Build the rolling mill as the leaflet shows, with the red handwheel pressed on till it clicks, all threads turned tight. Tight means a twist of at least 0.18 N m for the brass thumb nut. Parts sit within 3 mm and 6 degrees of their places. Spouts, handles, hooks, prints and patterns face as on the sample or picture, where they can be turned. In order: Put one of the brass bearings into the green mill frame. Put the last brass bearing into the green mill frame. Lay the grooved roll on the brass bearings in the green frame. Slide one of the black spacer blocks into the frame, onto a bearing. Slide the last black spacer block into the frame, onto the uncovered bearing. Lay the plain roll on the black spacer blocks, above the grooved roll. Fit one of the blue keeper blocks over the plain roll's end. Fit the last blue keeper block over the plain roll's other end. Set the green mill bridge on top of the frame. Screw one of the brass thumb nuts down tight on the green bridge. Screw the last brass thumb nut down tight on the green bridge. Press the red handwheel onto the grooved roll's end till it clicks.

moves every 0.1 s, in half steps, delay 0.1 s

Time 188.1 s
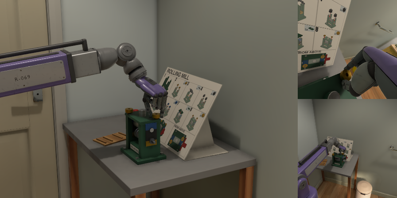C514 R505594583501600500590500457003t508530621i517564623m507532570r492529564l483531556e455547581

R496498495501506502500
R496498495501530502500
R496498495498550501500t517535482i505466486
R497498497498540501500
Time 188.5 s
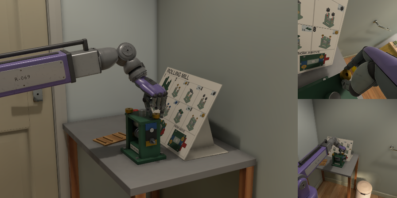C514 R505594583501600501586500449003t509530621i517564623m507532570r492529564l483531556e456547583

hold
R496498495501506502500t518535482
hold
Rt515527488i503473491r500500499
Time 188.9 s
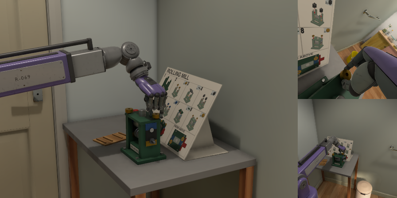C514 R505594583501600500576499436003t509530621i517564623m507532570r492529564l483531556e459547586

R497496497t505510497i500491498
R497494497t499500500i500501500r499500500l499500500
Rt500499500r499500500l500500499
Rt501499500r500500499l501500500
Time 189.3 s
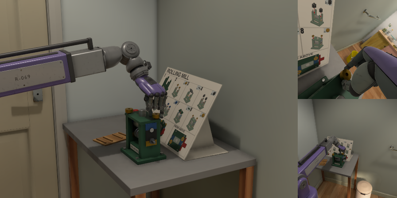C514 R505594583501600500576500435005t508529621i517567623m507532570r492529564l482531556e459547587

Rt501499500i500499500r501500500l501500500
Rt501497500i500501500
Rt502493500i499506500m500501505r500500503l500500502
R499496498t504491500i499511499m500502509l500500509
R499486498t504490500i498513499m500503510r499501509l500499509
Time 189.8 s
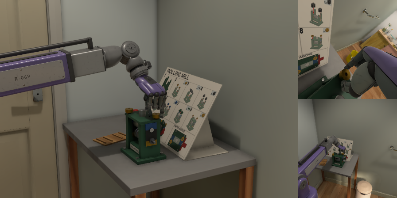C514 R505593583500600500576500435011t509525621i517569623m507532571r492529565l483531556e459546587

R499472498t504491500i499510499m500500507l500500506
R499466498i499505500m500502507
R499468498t502498500i500501500m500502506r500501503l500501502
R499480498i500498500r500501503l500501502
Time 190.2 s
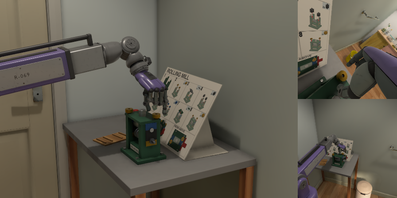C514 R505589583500600500576500435029t514514621i515583623m507534582r491530574l482531564e459542587

Rr500501503l500502506
Rm499500501r500501502l500501505
Rl500501502
Rm500500501l500500502
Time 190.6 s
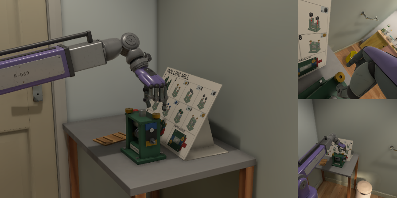C514 R505586583500600500576500435029t515514621i515581623m506536586r492531578l482532570e459540587

Rl500500501
R498498496
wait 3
Rt500499501i500502500
Rt500494502i501507500m499506511
Rt500486501i505515498m498522527
Rt500481500i506518497m499552534
